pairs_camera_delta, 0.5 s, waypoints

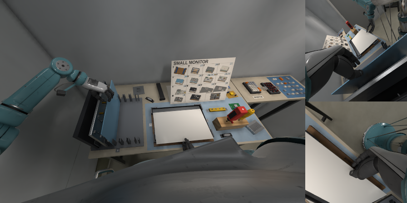R 204 249 655, -7 -47 88, 1 88 48, 13, tips 15 33 125, 21 61 125, 4 61 126. L -253 -12 571, 0 58 81, -100 7 -5, 20, tips 15 -29 124, 21 -64 125, 4 -65 125. Base. Head -16 54. Camera 714, 0 -58 -81

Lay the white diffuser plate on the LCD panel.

R: position x=+2 y=-8 z=-11 rotation rx=+0.0 ry=-0.1 rz=-1.3 thumb thumb_x=+0 thumb_y=+0 thumb_z=+0 index index_x=+0 index_y=+0 index_z=+0 middle middle_x=+0 middle_y=+0 middle_z=+0 | L: thumb thumb_x=+0 thumb_y=+0 thumb_z=+0 index index_x=+0 index_y=+0 index_z=+0 middle middle_x=+0 middle_y=-1 middle_z=+0
